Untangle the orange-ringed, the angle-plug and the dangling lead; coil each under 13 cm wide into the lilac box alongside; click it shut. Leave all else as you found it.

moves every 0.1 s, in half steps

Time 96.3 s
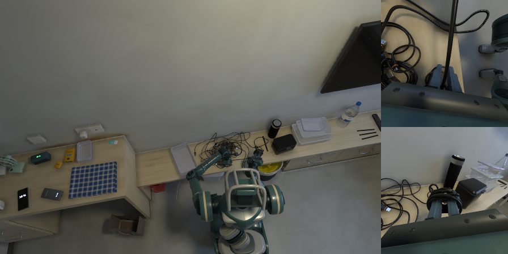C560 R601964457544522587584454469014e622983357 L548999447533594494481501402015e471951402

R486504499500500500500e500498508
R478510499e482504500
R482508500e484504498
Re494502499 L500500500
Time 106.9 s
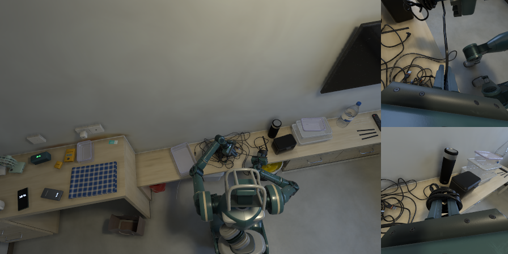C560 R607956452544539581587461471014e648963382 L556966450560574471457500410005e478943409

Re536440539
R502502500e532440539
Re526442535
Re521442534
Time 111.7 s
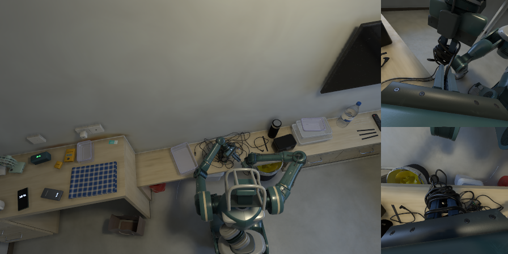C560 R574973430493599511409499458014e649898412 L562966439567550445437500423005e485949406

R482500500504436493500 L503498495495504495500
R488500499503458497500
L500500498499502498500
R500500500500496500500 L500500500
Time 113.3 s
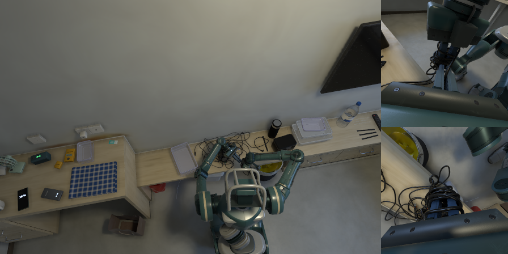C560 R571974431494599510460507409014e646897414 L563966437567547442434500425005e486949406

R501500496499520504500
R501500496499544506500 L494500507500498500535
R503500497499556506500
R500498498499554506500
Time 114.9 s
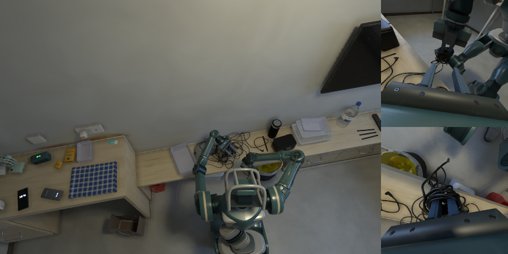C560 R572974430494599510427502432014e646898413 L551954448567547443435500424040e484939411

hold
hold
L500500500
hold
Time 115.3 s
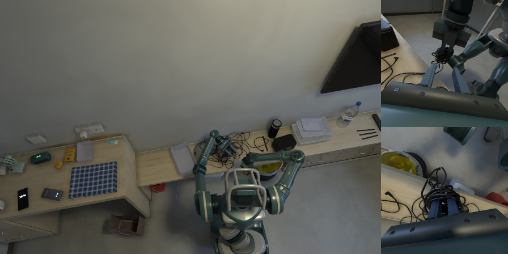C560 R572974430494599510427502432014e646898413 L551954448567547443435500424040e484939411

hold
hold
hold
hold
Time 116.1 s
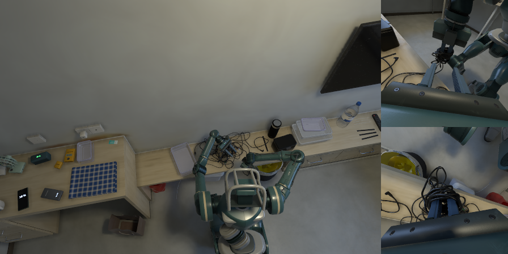C560 R572974430494599510427502432014e646898413 L551954448567547443435500424040e484939411

R500492500e500484498 L500492500e497486503
R500480500e500478500 L500480500e497472503
R500466500e500468500 L500466500e500462502
R500456500e500456498 L500458500e500456500
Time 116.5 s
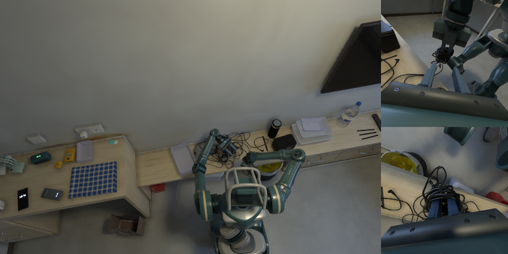C560 R572969430494599510427502432014e646894413 L551949448567547443435500424040e484935411

R500446500e502448499 L500448500e500450502
R500438500e503446497 L500440500e500446502
R500442500e503448497 L500442500e500450502
R500454500e500454500 L498452500e502454500
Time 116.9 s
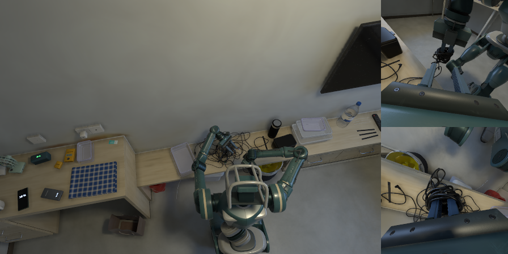C560 R572957430493599511427502432014e647883413 L551937448567547443435500424040e483924412

R500456500500500500500e500454500 L498456500e502454500
R500456500e500454500 L500456500e502452500
R500452500e500452498 L500452500e501452502
R500454500e500454500 L500454500e500454500
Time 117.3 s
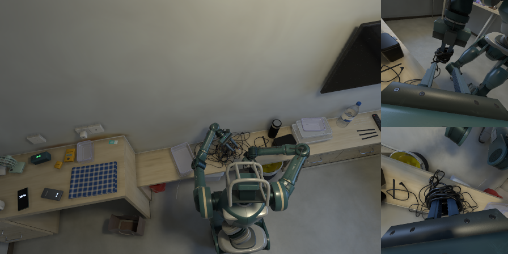C560 R572947430493599511427502432014e647873413 L551928448567547443435500424040e483915412

R500452500e500454500 L500454500e500452500
R500456500e500454500 L500456500e500454500
R500456500e500454500 L500456500e502454500
R500452500e500452500 L500454500e502454500
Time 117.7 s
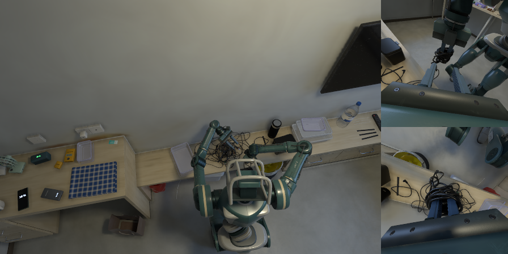C560 R572938430493599511427502432014e646863413 L551918448567547443435500424040e483905412

R500454500e500454500 L500456498e500452500
R500464500e500458502 L500466498e500456500
R500478500e500472502 L500478500e502470500
Re500486500
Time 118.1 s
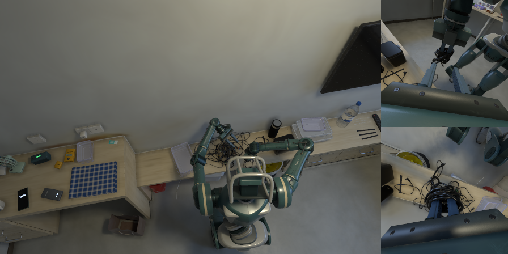C560 R572931430494599511427503432014e646855413 L551912448567547443435500424040e484896411

hold
hold
hold
hold
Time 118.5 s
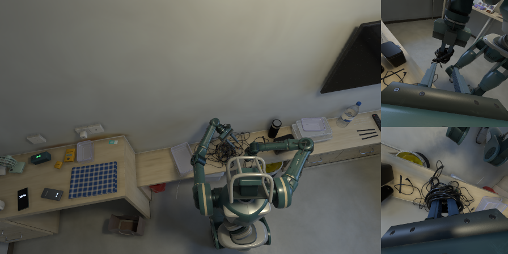C560 R572931430493599511427502432014e646855413 L551912448567547443435500424040e484897411

hold
hold
hold
hold
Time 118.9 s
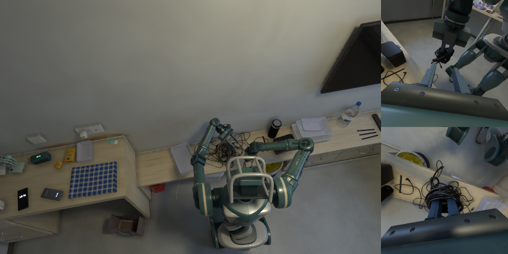C560 R572931430493599511427502432014e646855413 L551912448567547443435500424040e484897411

R489498510489536495500 L477504494498478508520
R479498520478574490500 L455510489497456514500
R471500526479594493500 L437516487496444517500
R470500530492596498500e456500522 L438514485496442517500
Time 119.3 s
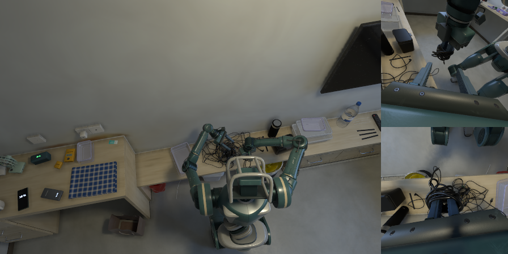C560 R567931434500600500403500476014e639856418 L541914446577553464461493408060e468905404

R470500532498600500500e463496518 L436516485496440517500
R467498535500602498500e461498517 L433516486496440517500
R469500534500600500500e466502514 L433516486496440517500
R469500534502602500500e462498513 L431514486495440519500
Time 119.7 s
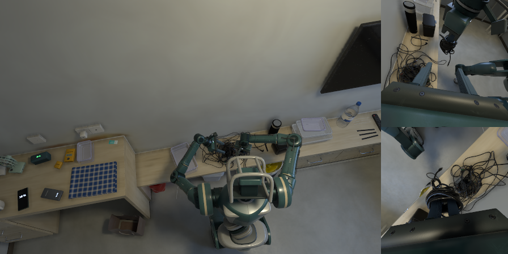C560 R561931441500600500411500546014e631855421 L527918443578563498506489401060e448911388

R469500534502602500500e464498512 L430514485495440519500
R469500534500600498500e462500511 L431516486496440517500
R469500536500600500500e460500511 L430516483496440517500
R467498533502602500500e458498511 L426516482496440517500
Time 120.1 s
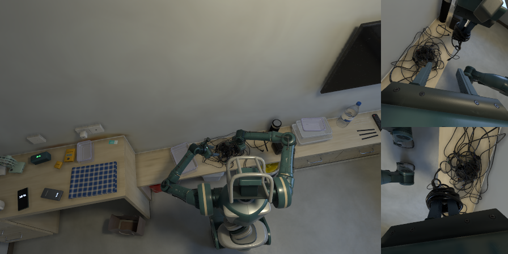C560 R554931448500600500464500593014e623855424 L513921440563573527549490413060e434909373

R469498536502602500500e461498509 L424516484495440519500
R467500533500602500500e459502509 L424516484495440519500
R469500534500600500500e457504508 L424516482495440519500
R469500534502600500500e457500506 L425514480496440517500
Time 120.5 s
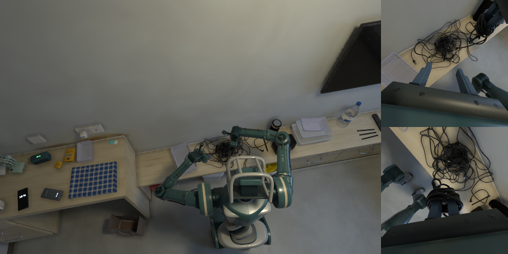C560 R548931456500600500535500594014e614855426 L497924436536581547582497442060e425903362

R469498534502602500500e458498504 L448510487497458512500
R467498535502602500500e452502505 L477504494
R467500535500602500500e452506503
R470500532500598500500e452508503 L500500500500500500500
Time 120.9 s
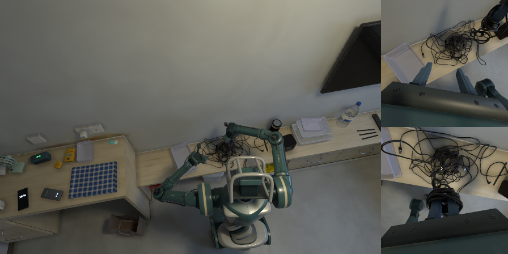C560 R541931463500600500589500546014e605856427 L492925435527582551589500454060e423902359

R480500522500570500500e467502500 L502500500
R491500510502530500500e485500501
hold
R500498500500500500500
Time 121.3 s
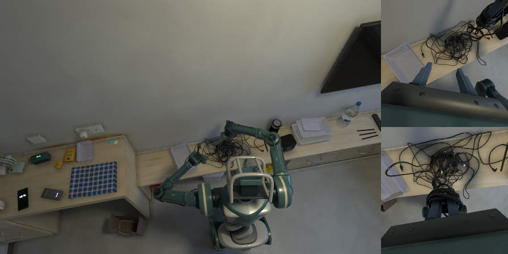C560 R539931465500600501597500526014e601856427 L492925435526582551589500454060e423902359

hold
hold
B501502505
B502508517
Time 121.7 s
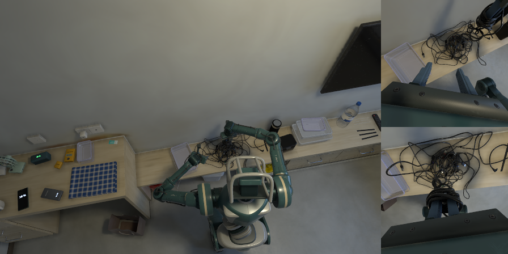C560 R537931465499600500596501527014e600857427 L490925435526582551589500455060e423902359

B503515533
B504522548
B505528561
B506532568
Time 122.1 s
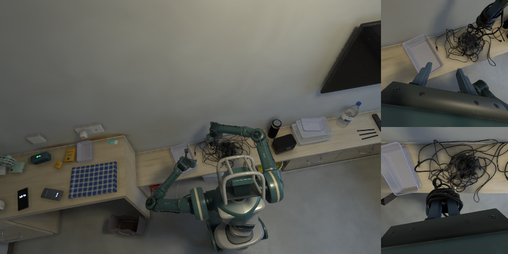C560 R508931463500600500591500541014e579857433 L466925426518582554595500468060e412902344

B506534573
B506534574
B506532570
B505528563
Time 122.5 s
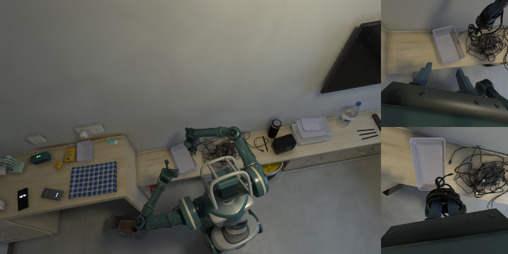C560 R468931452500600500581500559014e543857439 L434925408507582557599500488060e399902316

B504523552
B504518539
B503510522
hold
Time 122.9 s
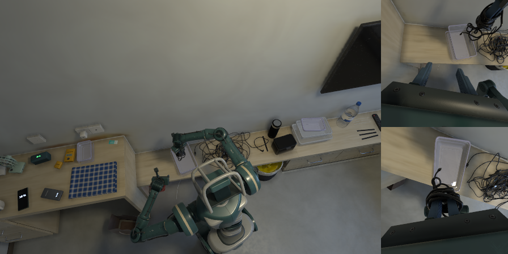C560 R449931445500600500575500567014e522856438 L421925397501582557600500498060e394902299

hold
hold
hold
hold
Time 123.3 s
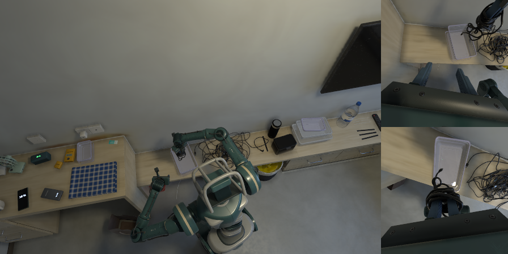C560 R450931445500600500575500566014e523856438 L421925398501582557600500498060e394902299

hold
hold
hold
hold
hold
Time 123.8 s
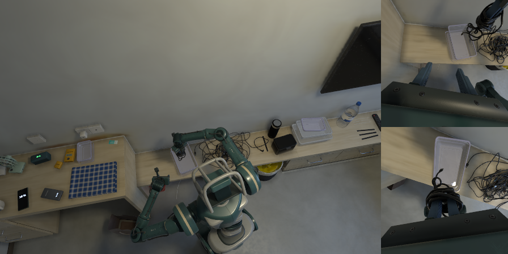C560 R450931445500600500575500566014e522856438 L421925398501582557600500498060e394902299

Le488474499
Le478454497
Le477448494
Le482452498
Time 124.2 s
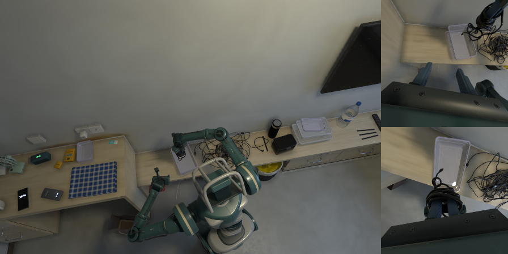C560 R450931445500600500575500566014e522857438 L421925398501582557600500498060e391895299

Le484456498
Le485458501
Le487460501
L500500500e489462502
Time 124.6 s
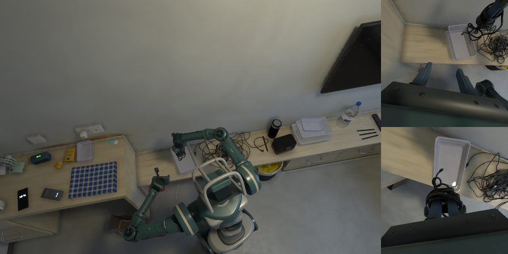C560 R450931445500600500575500566014e522857438 L421925398501582557600500498060e388886299

Le491466502
R501528496500496500500 L507510506504500501500
R503570488500492500500 L517522514510498500500
R502602482500488500500 L526532521515498499500
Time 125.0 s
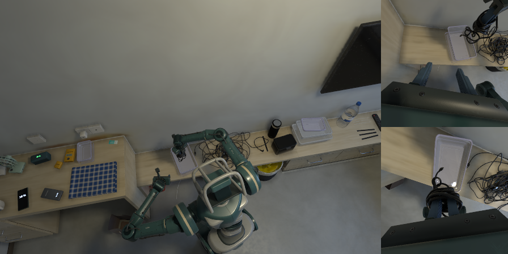C560 R450938444500600500573500568014e522860438 L423927399500580560600500499060e387884300

R502608482500486500500 L527532523516498500500
R502604484500484500500e486556488 L527532523516498500500
R503596486500480500500e485550486 L527534523516496502500
R504574491500466500500e488544489 L527532523516496502500
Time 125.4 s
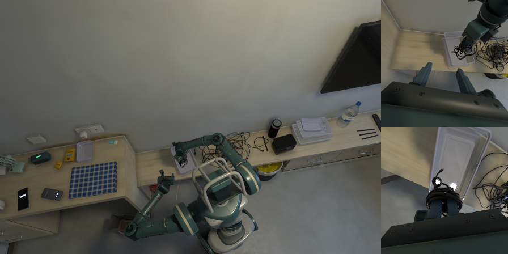C560 R451959441500600500565500576014e518872436 L428934404499573569600501501060e389891303

R507554498500448500500e498534493 L528532521516496500500
R508538502500438502500e500526498 L526532521516498500500
R508530502500436502500e504520499 L525532523516498502500
R509530504500436500500e505520497 L527532523516498502500
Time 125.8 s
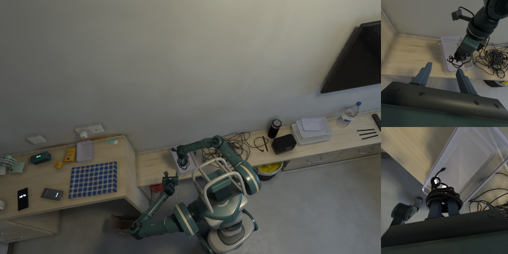C560 R452969441500600500529500596014e518879435 L434941408497564577600501503060e392901305

R509530506500434500500e501522496 L527532523516496500500
R507530504500434500500e501522496 L526532521516496500500
R507528506500434500500e501522496 L525532523516496502500
R507526506500434500500e501520496 L525532523516498502500
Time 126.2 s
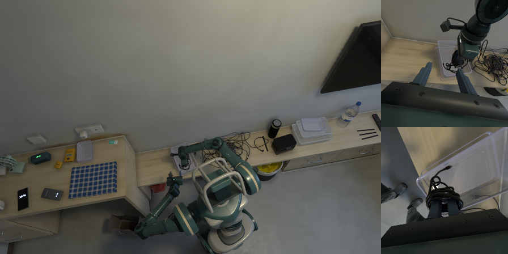C560 R454975442500600500483500599014e519883434 L439948413495555583600501506060e398911307

R508526508500434500500e501518496 L528532521516498500500
R508526508500434500500e499518496 L526532521516496500500
R508526508500434500500 L528532521516496502500
R505524505500434500500 L528532521516498502500
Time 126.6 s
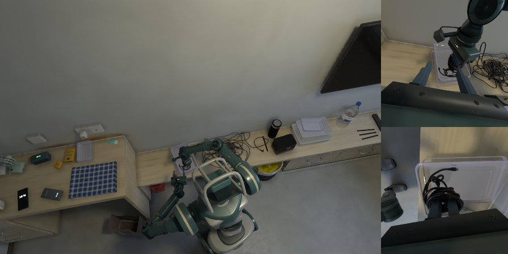C560 R456981444500600500440500580014e519887433 L445955418493545589600501508060e407921307

R505522505498434500500 L526532521516498502500
R501520504500434500500 L524530520515496499500
R501522504500434500500 L526532521515496499500e548536505
R500520502500434502500 L525530523516498502500e550534506
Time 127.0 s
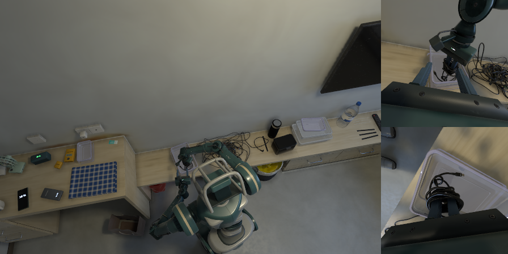C560 R456986444500600500410500544014e519892432 L451961422490535593599500510060e417929308

R498518501500434502500 L528532521516498502500e554532507
R496518501500434500500 L528532519516496502500e556532507
R496518501500434500500 L526530521516496500500
R498514500500450500500 L519524515512498501500
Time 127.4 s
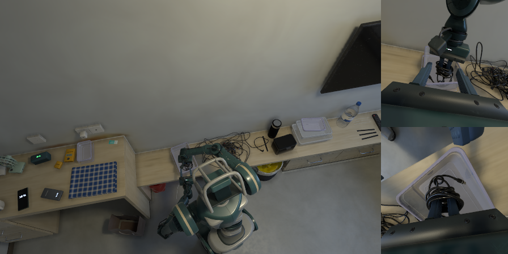C560 R456990445500600500400500498014e517895429 L456968427488523597599500512060e428936310

R498506501500476500500
L502502500
R500500500
hold
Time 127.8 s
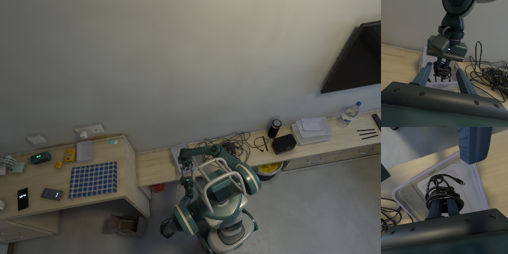C560 R455991445500600500401500488014e517896428 L458970427488521597599500512060e430937310

hold
hold
R500504500
R500510500500500500510
R500508498500500500505
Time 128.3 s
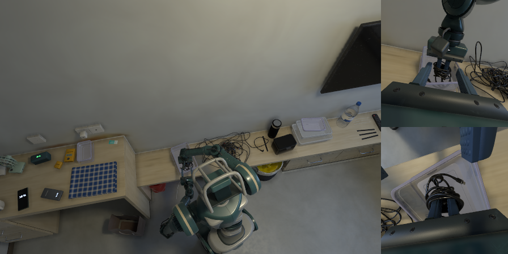C560 R455992445500600500401500488014e517897427 L458970427488521597599500512060e430937310

hold
R500500500
hold
hold
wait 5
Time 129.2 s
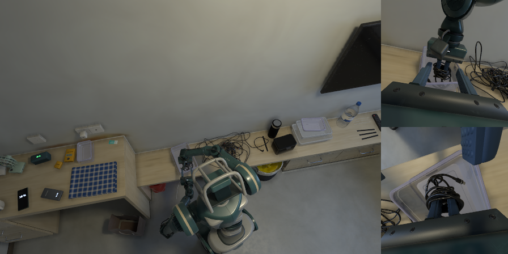C560 R455992445500600500401500488014e517897427 L458970427488521597599500512060e430937310

hold
hold
hold
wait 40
L494524532508500500497
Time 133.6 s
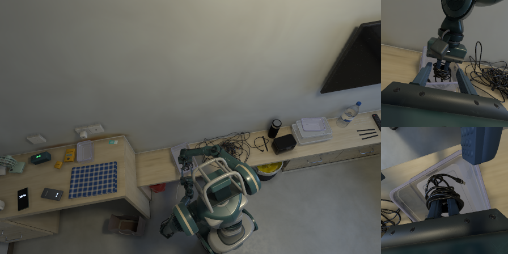C560 R455992445500600500401500488014e517897427 L458970427488521597599500512060e430937310

L489544561514500501500
L488538565512500501500
L492518551
L494510544500500500500
